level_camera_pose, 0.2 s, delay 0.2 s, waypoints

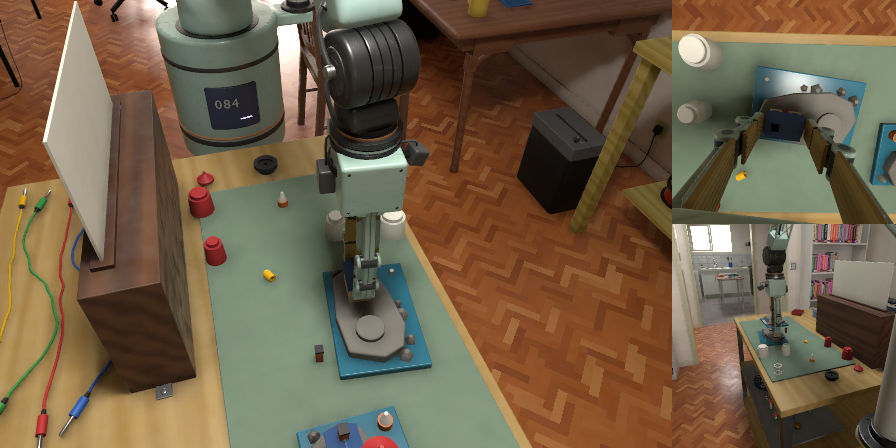R 34 603 527, -1 100 -1, 16 -1 -99, 67. Camera 696, 0 69 72, 100 0 0
R508651382499600499516499401067

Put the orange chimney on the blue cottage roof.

R504640375499600499516499401033
